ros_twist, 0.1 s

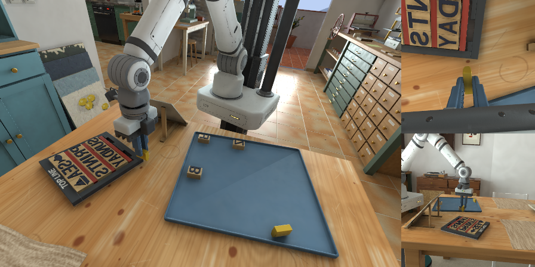R 612 29 85, -1 0 -100, -99 -15 1, 13. Base. Camera 865 386 460, -68 -43 -59, -58 81 8

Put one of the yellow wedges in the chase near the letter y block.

twist: {linear: {x: -0.005, y: -0.190, z: -0.040}, angular: {x: -0.02, y: 0.01, z: -0.40}}
gripper: {position: 0.008}
cmd_vel: {linear: {x: 0.000, y: 0.000}, angular: {z: 0.00}}
